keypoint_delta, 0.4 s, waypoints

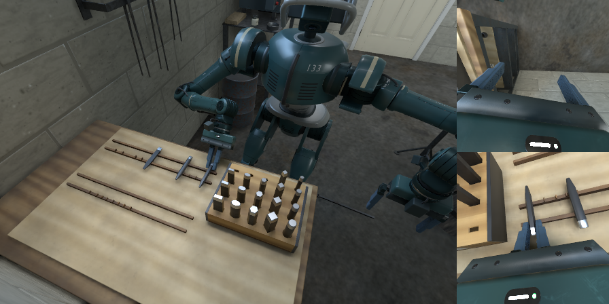R -50 629 506, -25 71 -66, -93 0 36, 13. L 446 550 279, 0 100 0, 85 0 -53, 110. Base. Camera 664, 1 74 67, 100 -1 0

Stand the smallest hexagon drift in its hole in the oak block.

R513415492487505509511495489 L500500500 B500500500
